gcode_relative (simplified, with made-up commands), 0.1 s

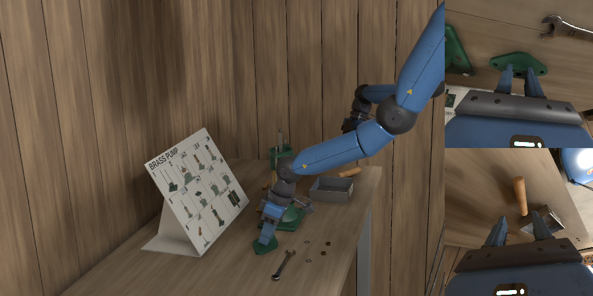R 459 -437 883, 21 31 -93, -82 57 0, 51. L 589 188 808, 34 0 -94, 0 100 -1, 27. Base. Camera 126 1576 1497, 37 -89 -27, -93 -37 -6

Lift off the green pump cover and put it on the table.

T2 G91 G1 X0.1 Y-0.4 Z-0.3 A0.0 B0.0 C0.0 S54.5
